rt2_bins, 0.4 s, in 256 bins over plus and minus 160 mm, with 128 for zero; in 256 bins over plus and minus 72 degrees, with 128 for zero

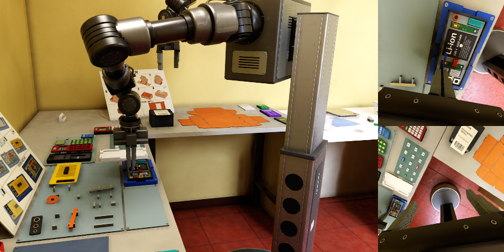R 526 -43 335, 0 0 -100, 0 -100 0, 110. L 350 408 54, 0 1 -100, -69 -73 -1, 3. Base. Camera -372 1175 476, 52 -81 -27, -84 -54 2

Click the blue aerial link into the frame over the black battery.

0 128 128 128 128 128 128 0 133 79 118 128 128 128 255 128 128 128
